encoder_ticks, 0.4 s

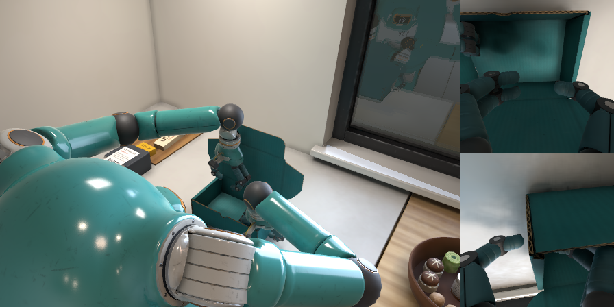R joints 53 44 -57 114 39 -83 -15, 460 -111 24, 39 9 -92, 2 99 10, 33, tips 0 -26 128, 12 24 130, -12 24 130. L joints 78 27 -55 82 67 -102 -32, 500 40 115, 2 5 -100, 11 99 5, 43, tips 0 31 130, 12 -30 131, -12 -29 131. Torso joints 475. Base. Camera -271 -451 847, 70 44 -56, 53 -85 1
2653,2550,1398,3345,2490,1108,1882,33,0,-26,128,12,24,130,-12,24,130,2936,2354,1424,2978,2814,887,1681,43,0,31,130,12,-30,131,-12,-29,131,475,0,0,2048

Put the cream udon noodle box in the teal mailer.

2715,2553,1446,3342,2636,1024,1865,37,0,-28,129,12,26,131,-12,26,130,2903,2461,1436,3063,2870,902,1719,43,0,31,130,12,-30,131,-12,-30,131,475,0,0,2048
